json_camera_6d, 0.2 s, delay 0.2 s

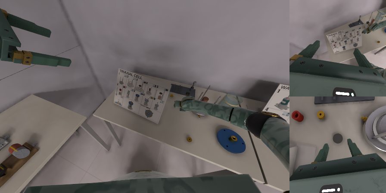R 277 72 771, 9 15 98, 99 10 -11, 60. L -247 -136 263, 42 -14 90, 62 77 -17, 110. Base. Camera 1512, 0 -68 -74
{"right": {"position": [0.277, 0.072, 0.771], "rotation": [0.113, -0.984, 0.137, 0.990, 0.099, -0.105], "gripper": 0.060}, "left": {"position": [-0.247, -0.136, 0.263], "rotation": [0.665, -0.626, -0.406, 0.618, 0.767, -0.171], "gripper": 0.110}, "base": [0.000, 0.000, 0.000]}

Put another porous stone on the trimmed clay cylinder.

{"right": {"position": [0.280, 0.066, 0.784], "rotation": [0.114, -0.985, 0.131, 0.989, 0.101, -0.105], "gripper": 0.060}, "left": {"position": [-0.246, -0.135, 0.261], "rotation": [0.665, -0.625, -0.408, 0.617, 0.768, -0.170], "gripper": 0.110}, "base": [0.000, 0.000, 0.000]}
